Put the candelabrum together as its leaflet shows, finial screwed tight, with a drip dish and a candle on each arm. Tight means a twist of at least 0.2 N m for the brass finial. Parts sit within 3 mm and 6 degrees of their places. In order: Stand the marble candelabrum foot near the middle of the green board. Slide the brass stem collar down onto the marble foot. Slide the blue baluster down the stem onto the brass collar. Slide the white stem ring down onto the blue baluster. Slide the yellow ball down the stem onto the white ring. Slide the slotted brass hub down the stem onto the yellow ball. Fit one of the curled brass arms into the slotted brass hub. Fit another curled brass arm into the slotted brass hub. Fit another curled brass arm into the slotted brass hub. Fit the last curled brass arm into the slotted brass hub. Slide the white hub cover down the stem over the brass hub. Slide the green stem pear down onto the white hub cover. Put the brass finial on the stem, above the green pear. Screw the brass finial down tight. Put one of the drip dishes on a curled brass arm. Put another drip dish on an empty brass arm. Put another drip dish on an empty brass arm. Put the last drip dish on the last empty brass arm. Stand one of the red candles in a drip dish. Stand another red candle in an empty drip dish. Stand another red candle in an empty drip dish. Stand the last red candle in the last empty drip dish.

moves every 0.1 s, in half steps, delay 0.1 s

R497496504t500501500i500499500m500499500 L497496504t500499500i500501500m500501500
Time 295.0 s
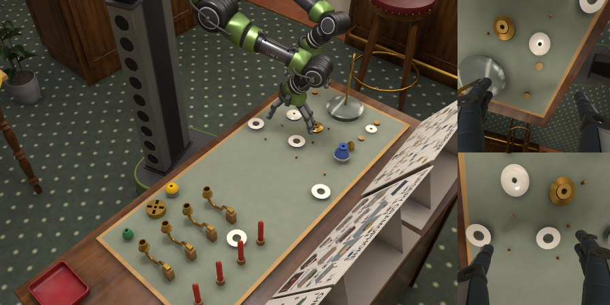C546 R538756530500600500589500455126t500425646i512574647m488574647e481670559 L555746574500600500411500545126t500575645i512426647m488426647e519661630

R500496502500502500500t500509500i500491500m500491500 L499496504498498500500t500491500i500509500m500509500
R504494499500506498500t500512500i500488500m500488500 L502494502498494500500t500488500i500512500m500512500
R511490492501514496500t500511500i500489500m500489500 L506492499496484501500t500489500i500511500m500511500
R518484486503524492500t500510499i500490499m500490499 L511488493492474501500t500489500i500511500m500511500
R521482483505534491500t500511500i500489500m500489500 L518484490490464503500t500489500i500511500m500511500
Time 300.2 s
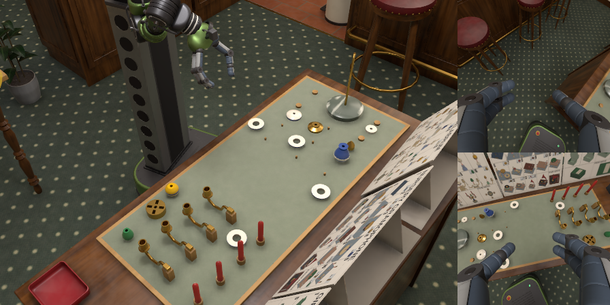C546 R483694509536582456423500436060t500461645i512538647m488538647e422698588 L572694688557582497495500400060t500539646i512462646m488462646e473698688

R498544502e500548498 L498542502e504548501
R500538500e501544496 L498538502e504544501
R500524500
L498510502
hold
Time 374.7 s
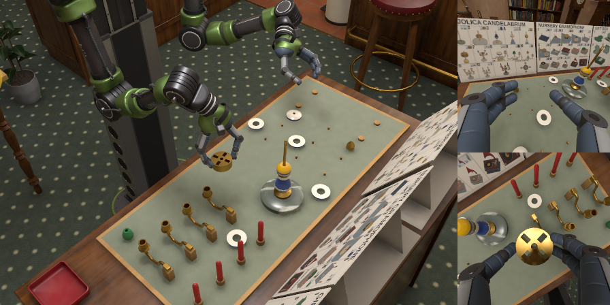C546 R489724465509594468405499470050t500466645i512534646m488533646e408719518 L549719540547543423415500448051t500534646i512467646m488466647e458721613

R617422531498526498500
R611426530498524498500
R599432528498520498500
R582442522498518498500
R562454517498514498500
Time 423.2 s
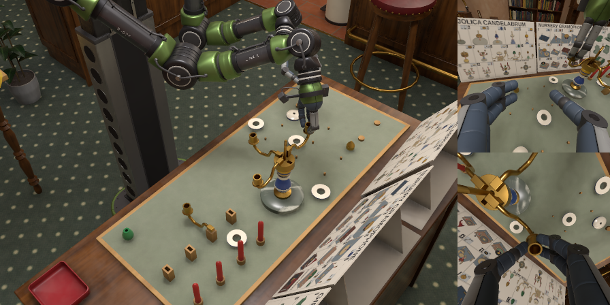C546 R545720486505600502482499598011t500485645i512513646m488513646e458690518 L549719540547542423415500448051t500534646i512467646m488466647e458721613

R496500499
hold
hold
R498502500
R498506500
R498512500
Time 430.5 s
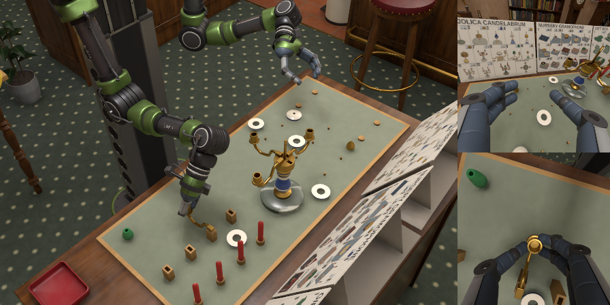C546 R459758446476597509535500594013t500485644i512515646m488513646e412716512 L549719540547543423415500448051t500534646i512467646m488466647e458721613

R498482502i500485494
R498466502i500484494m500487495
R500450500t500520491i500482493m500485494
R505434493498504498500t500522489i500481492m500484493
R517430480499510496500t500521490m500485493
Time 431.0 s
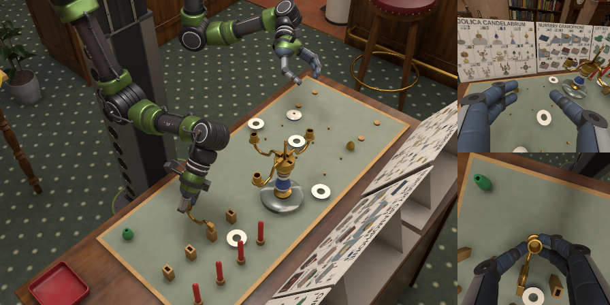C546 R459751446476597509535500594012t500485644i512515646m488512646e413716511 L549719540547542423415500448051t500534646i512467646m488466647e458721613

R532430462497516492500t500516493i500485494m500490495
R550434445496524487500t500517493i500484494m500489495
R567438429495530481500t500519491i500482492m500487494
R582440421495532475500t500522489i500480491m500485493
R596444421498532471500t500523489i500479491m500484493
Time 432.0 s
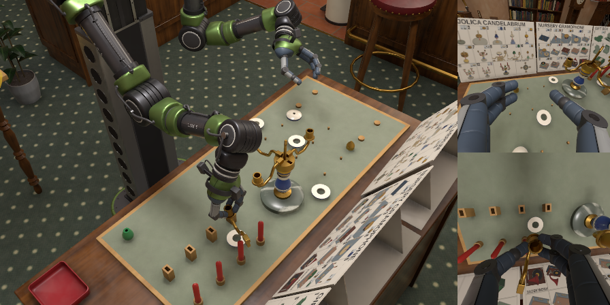C546 R493732423509599514569483571011t500485644i512515646m488512646e438692485 L549719540547543423415500448051t500534646i512467646m488466647e458721613

R591508499515544482500
R582508508514546484500
R575504515512546484500
R568502520512546486500
R562502521512548486500
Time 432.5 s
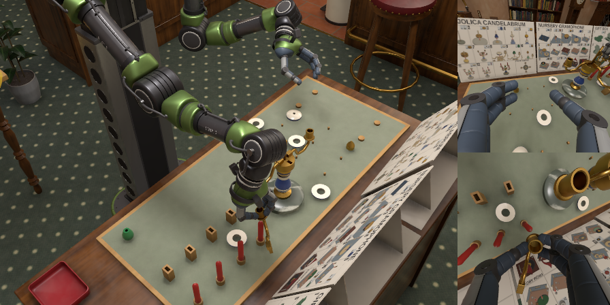C546 R511734424526595519584469544011t500485644i512515646m488512646e447679479 L549719540547543423415500448051t500534646i512467646m488466647e458721613

R557500522512548488500
R553500522512548490500
R551496521510548489500
R547498523510548489500
R545496523507548491500
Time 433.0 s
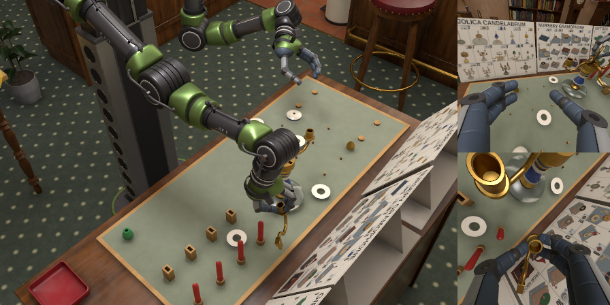C546 R523734428539591515591460510011t500485644i512515646m488512646e451672478 L549719540547543423415500448051t500534646i512467646m488466647e458721613

R543496524507550491500
R541494522507550493500i500478490
R537494521507550493500
R535492521507548495500
R533492523507548497500
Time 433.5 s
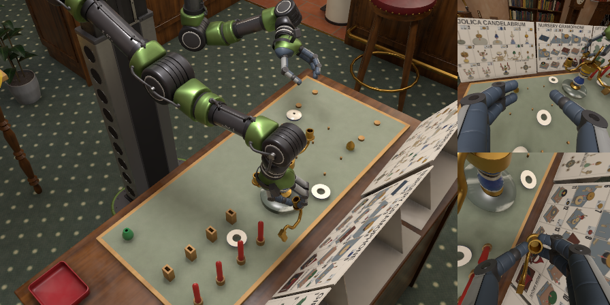C546 R532734432547588504586456477011t500485644i512515646m488512645e454670480 L549719540547543423415500448051t500534646i512467646m488466647e458721613

R531490521507550497500
R527488520506550499500
R523486519508550499500
R522484519508548501500
R522480517510548501500
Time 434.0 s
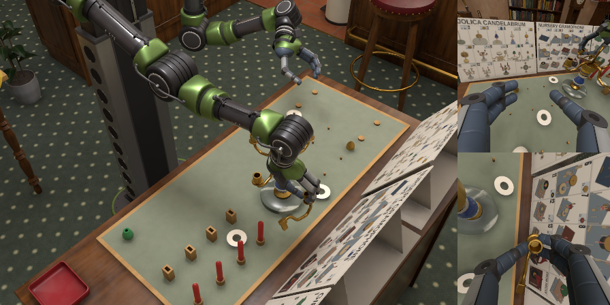C546 R539732435546588492572457446011t500485644i512515646m488512646e456670482 L549719540547542423415500448051t500534646i512467646m488466647e458721613

R520476517510548501500
R516472516512548504500
R514470518512548504500
R512466516514548504500
R510466516514548504500
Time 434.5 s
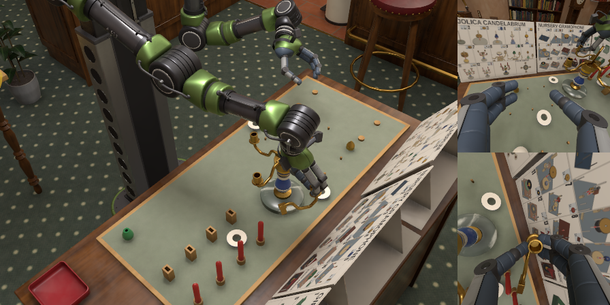C546 R543727438540590484550464422011t500485644i512515646m488512646e458668483 L549719540547542423415500448051t500534646i512467646m488466647e458721613

R506464513516548504500
R506466513516548504500t500522490
R505464511518546505500
R505464511518546505500
R503464510518546503500
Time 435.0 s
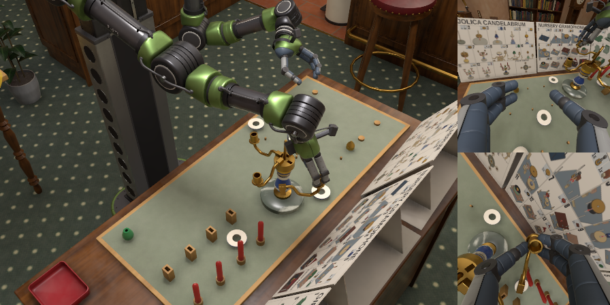C546 R545720440530594482522475406011t500485644i512515646m488512646e460664483 L549719540547542423415500448051t500534646i512467646m488466647e458721613

R503468510520546503500
R501470510520546501500
R501472510520546499500
R500478512520546499500
R500484516521544497500
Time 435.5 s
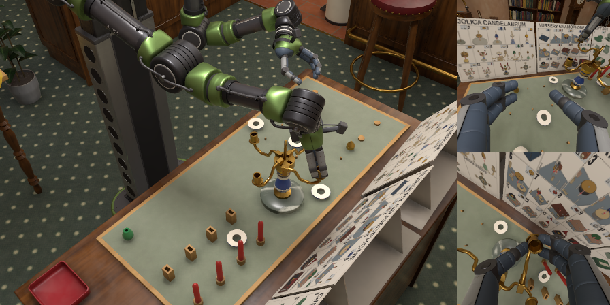C546 R546715442524596486490488401011t500485644i512515646m488512646e459665482 L549719540547542423415500448051t500534646i512467646m488466647e458721613

R499492518519540497500
R500498516515534494500
R498500514513526496500
R497500510508518497500t500521490i500477489
R497500508
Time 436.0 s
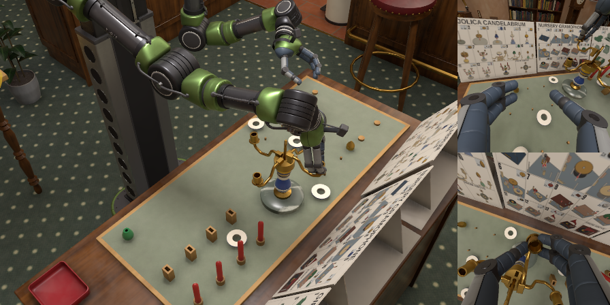C546 R546714445524597491467499406011t500485644i512515646m488512646e456671483 L549719540547543423415500448051t500534646i512467646m488466647e458721613

R497500504502504498500
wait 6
R496496501
hold
hold
R496498501
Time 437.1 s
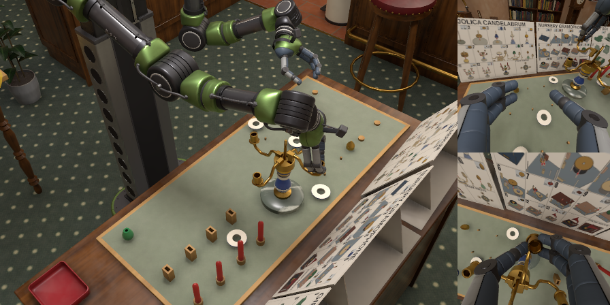C546 R546714445524597491465500406011t500485644i512515646m488512646e456672484 L549719540547542423415500448051t500534646i512467646m488466647e458721613

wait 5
R497498508496502501500
R498500512493502503500
R499508518491502505500
R501514520489500505500
R500520516
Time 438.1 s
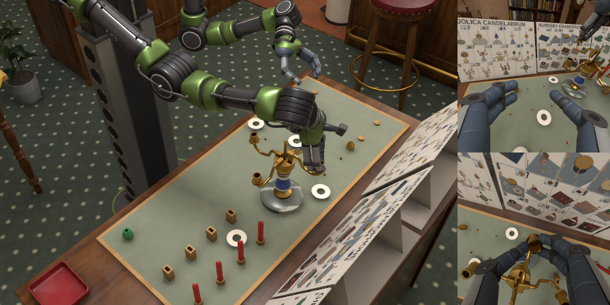C546 R546715447523597488464497407011t500485644i512515646m488512646e456674486 L549719540547542423415500448051t500534646i512467646m488466647e458721613

R499518508
R497516504
R498514502
hold
hold
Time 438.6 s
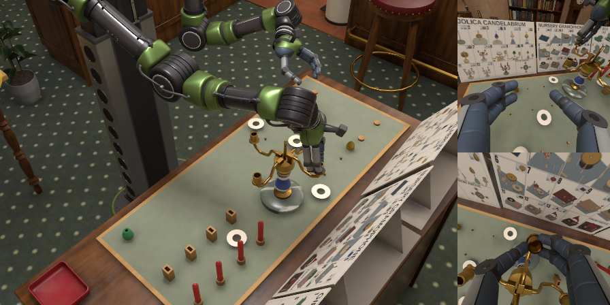C546 R546719448522597485465494407011t500485644i512515646m488512645e456675487 L549719540547543423415500448051t500534646i512467646m488466647e458721613

hold
hold
R498498500
R500498500
R500498502
R497498504
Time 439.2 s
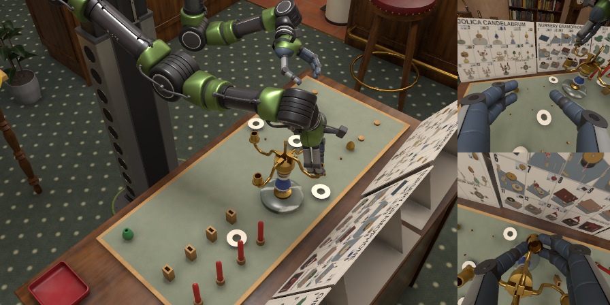C546 R547720448522597485465494407011t500485644i512515646m488512645e456675487 L549719540547542423415500448051t500534646i512467646m488466647e458721613

R493498505
R492498503t500521491i500476488
R492498499
R495496495
R499496496
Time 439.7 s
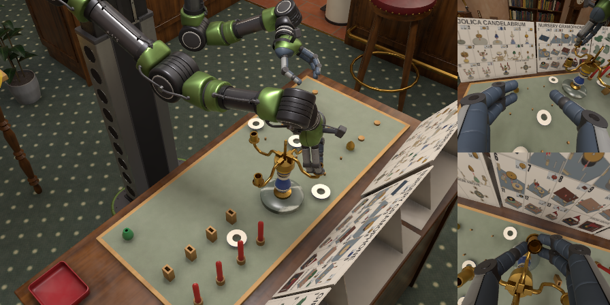C546 R546720448522597485465494407011t500485645i512514646m488512645e456676487 L549719540547542423415500448051t500534646i512467646m488466647e458721613

R501496496
R502496498
R502496500
hold
R498496502
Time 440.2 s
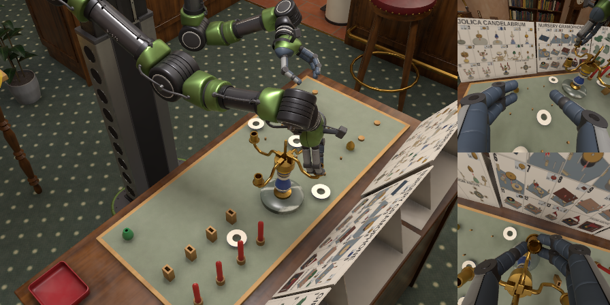C546 R546720448521597486465494407011t500484645i512514646m488512645e456675487 L549719540547542423415500448051t500534646i512467646m488466647e458721613

hold
hold
hold
R498488500
R498478498
R497470492505500497500
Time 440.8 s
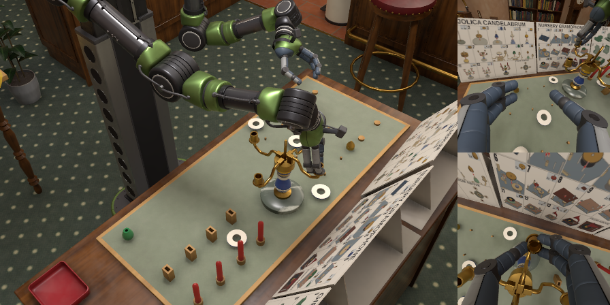C546 R546719448522597485465494407011t500485645i512514646m488512645e456675487 L549719540547542423415500448051t500534646i512467646m488466647e458721613

R494470487509500495500
R492476485511500495500
R492484487508500497500
hold
hold
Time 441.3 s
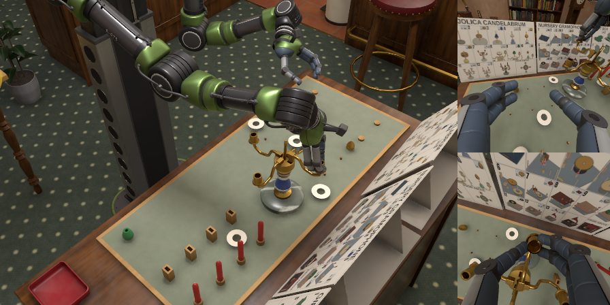C546 R546714446524597490465499406011t500484645i512514646m488512645e456672484 L549719540547542423415500448051t500534646i512467646m488466647e458721613

hold
hold
hold
R497498506499500504500
R498502512499500508500
R500512516498500512500
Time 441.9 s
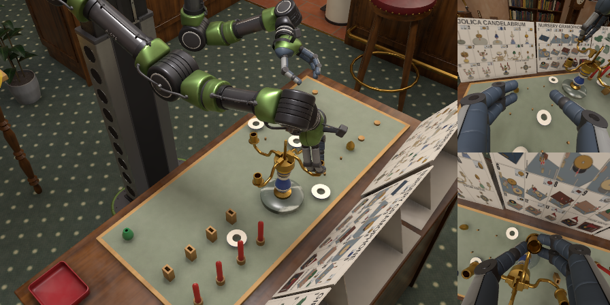C546 R546715446522597491465499406011t500484645i512514646m488512645e456671484 L549719540547543423415500448051t500534646i512467646m488466647e458721613

R501522518498500512500
R500524514499500510500
R499524510
R497518504
R496514501
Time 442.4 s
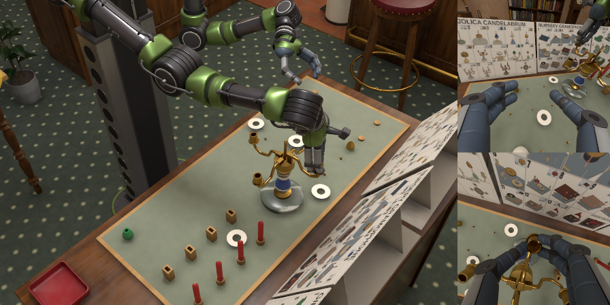C546 R546719448516598490465496406011t500484645i512514646m488512645e459669485 L549719540547542423415500448051t500534646i512467646m488466647e458721613

R496508501
hold
hold
hold
R496502501
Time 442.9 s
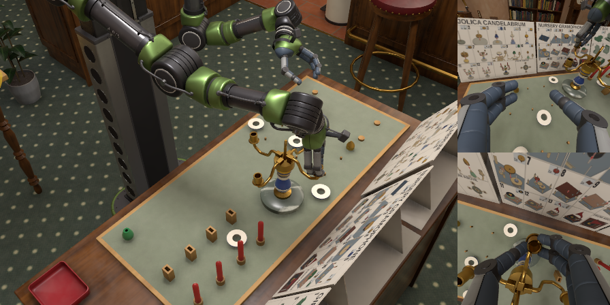C546 R546721448516598490465496406011t500484645i512514645m488512645e459669485 L549719540547542423415500448051t500534646i512467646m488466647e458721613

R496506501
R496512501
R498516502
R498514502t500522489i500478489m500486493
R498510502t500517492i500483492m500489495
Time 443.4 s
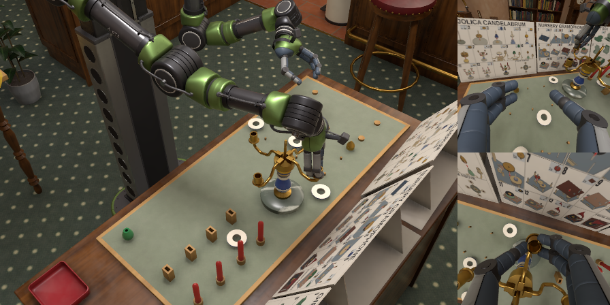C546 R546724448516598490465496406011t500484645i512514645m488512645e459669485 L549719540547542423415500448051t500534646i512467646m488466647e458721613

Rt500506498i500494498m500496499
R496502501t500499500i500501500m500501500
Rt500498500i500502500m500502500
Rt500497500i500502500m500503500
hold
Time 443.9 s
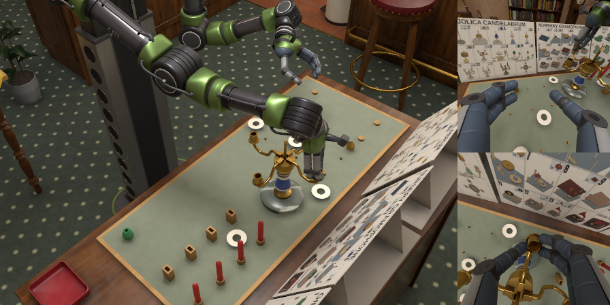C546 R546725448516598490465496406017t500481645i512517646m488514646e459669485 L549719540547542423415500448051t500534646i512467646m488466647e458721613

hold
hold
Rt500501500
R496496501t500497500i500504500m500505500
R496488501t500495500i500506500m500507500 L497504504500502498500
R494478501m500507500 L495514507t500504500i500496501m500496500
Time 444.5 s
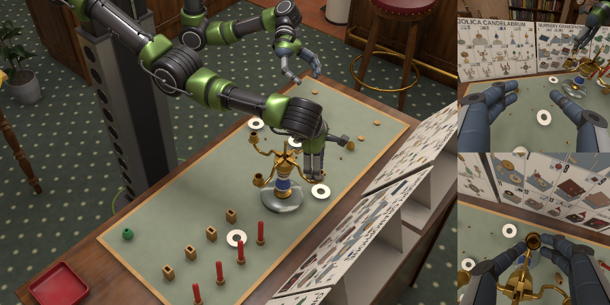C546 R546724448516598490465496406024t500478645i512521646m488519646e458669485 L549719540547542422414500448051t500534646i512467646m488466647e458721613

R488466502500502500500 L494530513501506496500t500505500i500495501
R477456503500504498500 L491548521501508494500i500496500m500496500
R457456504502510498500m500502501 L490570529501512492500
R435460503502516498500 L487588536501514490500
R409474501502524500500 L486602542502516488500
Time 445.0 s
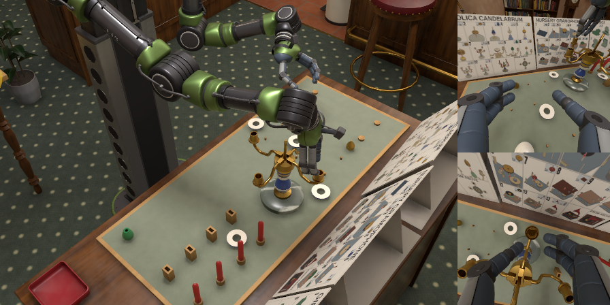C546 R541717449517598490461497408031t500476645i512524646m488524647e454677486 L548730545544541420411504454060t500539646i512463647m488462647e455721613

R387486500500530500500 L485610546500516486500
R371500500500536500500 L483614548500518486500
R361510500502540500500 L483612548500516486500
R357518500502542502500 L484600542500516488500
R357526498503542505500 L487584536499512490500
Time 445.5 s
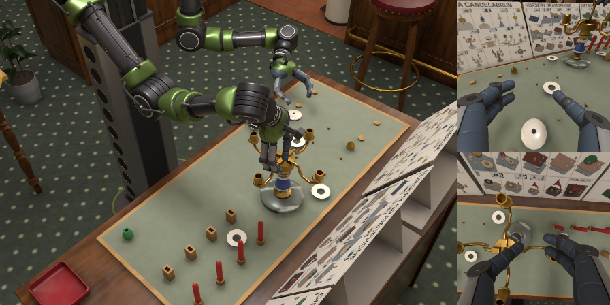C546 R516716448514598486439498421031t500476645i512524646m488524647e437698492 L545752554538536415407513464060t500539646i512462647m488462647e454721612

R358532492503542507500 L488564529499510494500
R360538488505542507500 L491548521499506496500
R363542481507544509500 L494532513500504498500
R366546475509544509500 L497522510500502498500
R367546469509544509500
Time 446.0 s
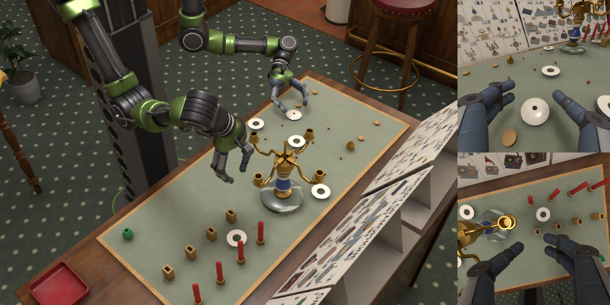C546 R488724446506599487418497442031t500475645i512524646m488524647e419710498 L544762558535534412406515469060t500539646i512462647m488462647e457721611

R367546467511542508500
R370544465511540506500 L498500502
R374542466512540504500
R385536470508536503500
R401530474506532501500
